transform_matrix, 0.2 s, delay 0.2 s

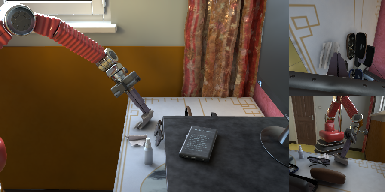R 305 741 812, 61 24 -75, 70 29 66, 2. Camera 1230 -202 1441, -65 65 -39, 71 70 -1
matrix: -0.382 0.695 0.609 0.305 0.924 0.294 0.244 0.741 -0.009 0.656 -0.754 0.812; gripper: 0.002

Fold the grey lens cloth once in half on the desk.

matrix: -0.405 0.648 0.644 0.298 0.914 0.294 0.280 0.737 -0.008 0.702 -0.712 0.809; gripper: 0.000
